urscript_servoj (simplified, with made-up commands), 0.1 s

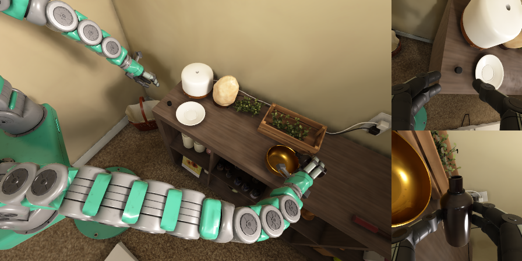R joints 29 27 7 8 -93 -17 83, 941 -617 499, 94 18 -27, 30 -12 95, 39, tips 0 -28 145, 12 28 146, -12 28 146. L joints -12 6 -7 30 49 6 97, 624 49 520, 46 -15 -88, 44 -82 37, 49, tips 0 34 146, 12 -33 147, -12 -33 147. Camera 487 -600 1127, 25 45 -86, 85 -53 -2
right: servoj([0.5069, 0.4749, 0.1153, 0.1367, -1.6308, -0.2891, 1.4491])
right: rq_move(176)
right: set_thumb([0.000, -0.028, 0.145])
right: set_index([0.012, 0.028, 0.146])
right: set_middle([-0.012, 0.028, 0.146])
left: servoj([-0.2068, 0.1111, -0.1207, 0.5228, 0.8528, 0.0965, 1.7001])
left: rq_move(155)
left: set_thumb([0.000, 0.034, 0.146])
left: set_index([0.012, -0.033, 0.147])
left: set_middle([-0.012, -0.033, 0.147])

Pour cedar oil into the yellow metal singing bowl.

right: servoj([0.5067, 0.4747, 0.1155, 0.1368, -1.6305, -0.2891, 1.4482])
right: rq_move(206)
right: set_thumb([0.000, -0.004, 0.136])
right: set_index([0.012, 0.008, 0.141])
right: set_middle([-0.012, 0.006, 0.140])
left: rq_move(154)
